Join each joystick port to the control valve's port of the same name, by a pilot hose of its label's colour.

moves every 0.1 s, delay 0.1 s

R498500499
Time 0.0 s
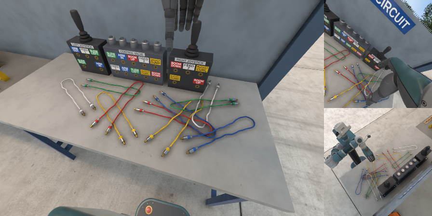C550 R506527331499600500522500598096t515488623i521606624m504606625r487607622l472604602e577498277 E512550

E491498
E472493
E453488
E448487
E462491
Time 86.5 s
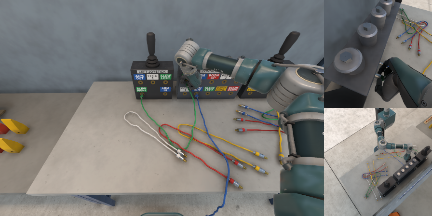C547 R530599386466585540593537500001t513538604i518562609m507545563r490543556l478542551e579546307 E500547

R498498497t500499500i500501500
R498497497t499499500i499502500
R497494496t499498499i499502499
R497488494t499497500i499502499
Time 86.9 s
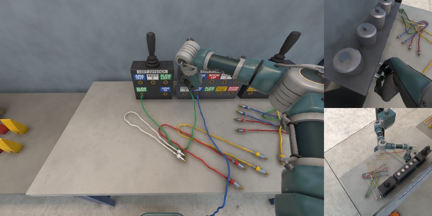C547 R530598385466585541593537501003t514536605i518564609m507545563r490543556l478542551e580546306 E500547

R496478489t501493502i500503499m500499503r500498502l500499502
R492470483t502494502m500499507r500499504l500499503
R484467473500503498500t503495501i500500499m500498507r500498507l501498506e496480499
R474470463500508496500t503498500m500499507l500499504
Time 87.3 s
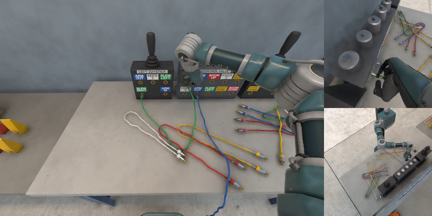C547 R529590381465584541593538501010t514530606i517567608m507544566r490542557l478541552e581542305 E500547

R462482457500514493500m500500505r500500504e473479509
R454497455500519490500i500499500r500500502l500500502e454471513
R451511456499522488500m500501502r500500502e437464513
R451519458499523488500e426468510
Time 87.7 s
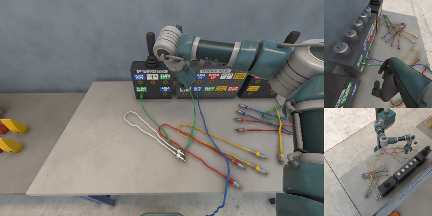C547 R515583365480587546594530485011t517528606i517567608m507543573r490541563l478540556e570531308 E500547

R453526461498524488500r500500502l500500502e423486509
R455530464497523489500r500499501e426507509
R455535466496521490500r500499501e436535511
R457538469496519491500l501499501e445550509
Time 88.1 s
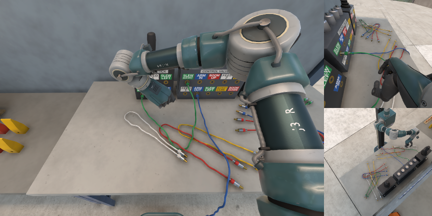C547 R498593349511588546587513453011t517528606i517566608m507544574r490541565l478540559e540525312 E500547

R462539473497514493500e452548504
R469537477498509496500e461537499
R480529484499505498500e476525497
R490520491e488520499
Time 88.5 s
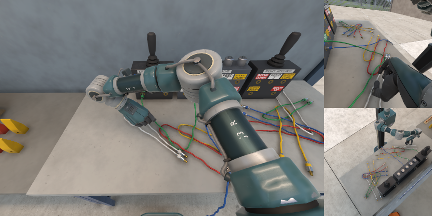C547 R483609337529588537576502435011t517528606i517566608m507544574r490540566l479539560e520543313 E500547

R497510497e497511500
hold
R500500499
hold
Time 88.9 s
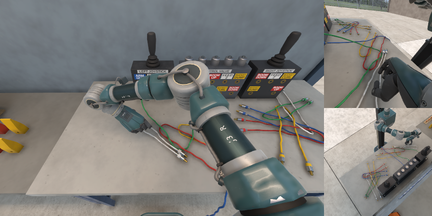C547 R480614335530588536575501434011t517528606i517566608m507544574r490540566l479539560e517548313 E500547

R500501499
R502505500
R503511501e502510501
R504518502e503520502
R504524502
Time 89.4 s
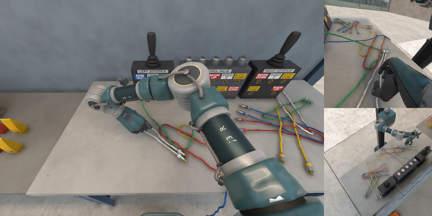C547 R480616336530588536575501434011t517528606i517566608m507544574r490540566l479539560e517549313 E500547

R503524501e503524500
R502520500e504522499
R501514500500500501500e501517500
R501509499
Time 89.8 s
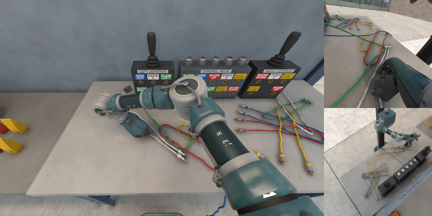C547 R482627336530588536575501434011t517528606i517566608m507544574r490540566l479539560e518559314 E500547

R502504497
R505500494
R509499489500501500500
R513499484500502500500
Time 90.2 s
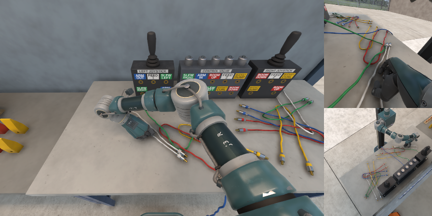C547 R483629336530588536575502434011t517528606i517566608m507544574r490540566l479539560e520561314 E500547

R517500479500503500500
R519500476500504500500
R519500475500505499500
R518499474500505499500e519497502
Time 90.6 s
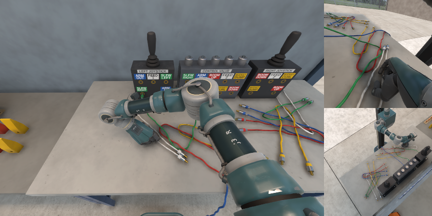C547 R489629328531588535572502431011t517528606i517566608m507544574r490540566l479539560e528560316 E500547

R517500473500505500500e514486502
R516500473500505500500e508476502
R514500472499506500500e506479502
R513499472499507500500e509490501
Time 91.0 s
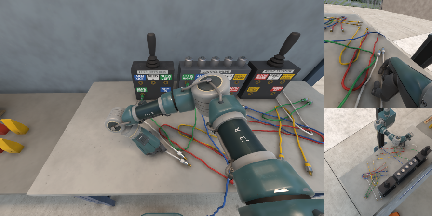C547 R496629317533588533567502426011t517528606i517566608m507544574r490540566l479539560e534556316 E500547

R511499474500507500500e510498501
R508501478500506500500e509502501
R505500484500504500500
R503500490500503500500
